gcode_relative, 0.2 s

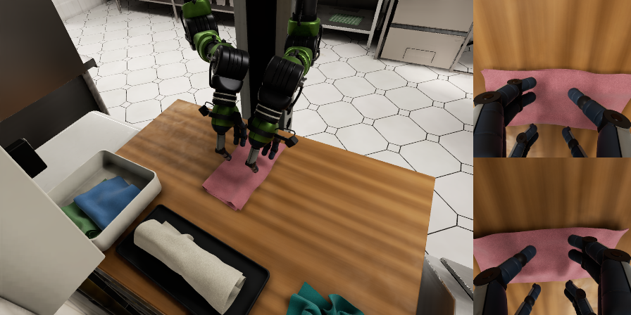R 491 184 42, -4 10 -99, -100 0 4, 44, tips 0 -31 146, 12 30 147, -12 30 147. L 498 276 42, -5 -7 -100, 99 -12 -4, 44, tips 0 31 146, 12 -30 147, -12 -30 147. Base. Camera 961 508 600, -57 -39 -72, -49 87 -7

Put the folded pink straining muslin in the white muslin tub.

T1 G91 G1 X0.3 Y1.2 Z-12.7 A0.0 B0.0 C0.0 S44.2
T2 G91 G1 X-0.4 Y0.4 Z-12.9 A0.0 B0.0 C0.0 S44.2
